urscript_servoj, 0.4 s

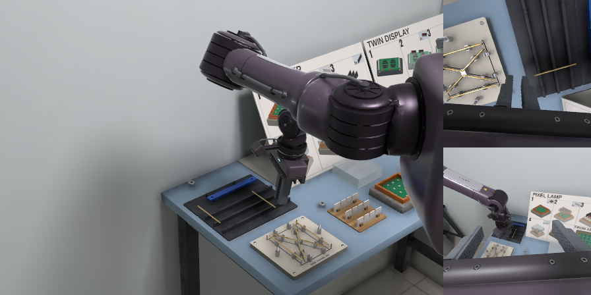R joints 52 54 -29 140 -58 -11 -78, 429 -11 463, 49 79 -37, 85 -53 -2, 110. L joints 92 41 -123 89 -63 -3 63, 492 277 74, 1 12 -99, 97 25 4, 13. Torso joints 811. Base. Camera -803 468 991, 86 -3 -51, -4 -100 0
servoj([0.9007, 0.9462, -0.5002, 2.4474, -1.0115, -0.1841, -1.3612]) # right
rq_move(0) # right
servoj([1.6116, 0.7122, -2.1515, 1.5545, -1.1045, -0.0505, 1.1027]) # left
rq_move(226) # left
set_torso([0.811])
set_base([0.000, 0.000, 0.0000])

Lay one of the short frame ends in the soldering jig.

servoj([0.8952, 0.9432, -0.4954, 2.4485, -1.0141, -0.1860, -1.3632]) # right
servoj([1.5930, 0.6455, -2.1797, 1.5587, -1.1014, -0.3285, 0.6444]) # left
set_base([0.000, 0.000, -0.0001])
